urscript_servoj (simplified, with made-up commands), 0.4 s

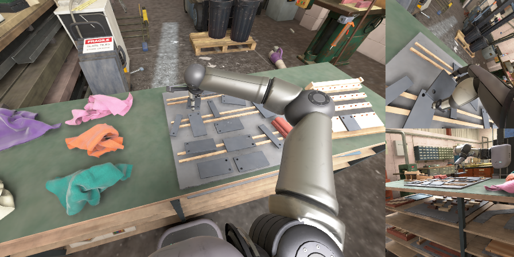R joints 105 43 78 96 -112 -77 76, 581 -141 914, -5 2 -100, 94 -35 -5, 47, tips 13 -1 105, 13 79 105, 5 38 52, -9 36 46. Torso joints 681. Base. Head -14 53. Camera 123 -20 1346, 59 -15 -80, -25 -97 0
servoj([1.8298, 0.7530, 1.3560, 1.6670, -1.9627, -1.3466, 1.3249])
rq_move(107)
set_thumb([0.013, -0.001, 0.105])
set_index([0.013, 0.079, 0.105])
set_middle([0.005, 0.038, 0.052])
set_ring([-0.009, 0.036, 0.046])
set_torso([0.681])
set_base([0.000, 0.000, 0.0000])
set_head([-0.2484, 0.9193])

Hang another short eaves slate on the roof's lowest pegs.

servoj([1.8391, 0.8850, 1.3814, 1.7887, -1.8671, -1.2033, 0.9725])
rq_move(154)
set_thumb([0.013, 0.011, 0.105])
set_index([0.013, 0.067, 0.106])
